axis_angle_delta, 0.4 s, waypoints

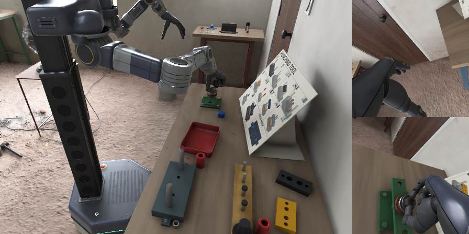R 566 -40 891, 0 -1 -100, 82 57 -1, 8, tips 17 30 107, 18 63 108, 7 44 66, -9 40 59, -21 40 53. L 426 337 1052, 0 0 -100, -100 0 0, 96, tips 15 12 123, 21 -106 124, 4 -106 125, -13 -107 122, -28 -104 102. Base. Camera 227 -1031 1425, 13 82 -55, 99 -15 0

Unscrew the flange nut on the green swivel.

right position: 0.1 0.1 0.0; rotation: 0.01 0.00 1.00 33.5; gripper: 0.0; thumb: 0.3 1.7 -1.0; index: 0.3 -2.0 -1.2; middle: 0.0 0.1 -0.2; ring: 0.0 0.1 -0.2; little: 0.0 0.1 -0.2
left position: 0.0 0.0 0.0; rotation: 0.77 -0.63 0.01 0.1
base: 0.0 0.0 0.0
